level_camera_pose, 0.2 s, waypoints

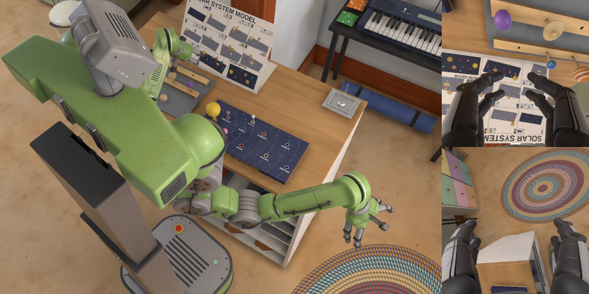R 398 1184 440, 42 91 -3, -68 29 -67, 126, tips 18 -74 147, 18 74 147, -18 74 147, -18 -74 147. L -166 1247 1189, 23 84 49, -91 1 41, 39, tips 18 27 146, 18 -27 147, -18 -27 146, -18 27 147. Base. Camera 2260, -3 85 52, 100 3 0
R599796360542591497432529433126t500500500i500500500m500500500r500500500 L459812547523584549409501541039t500500500i500500500m500500500r500500500 B500500500

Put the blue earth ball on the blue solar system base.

L448815555517584551405500532039
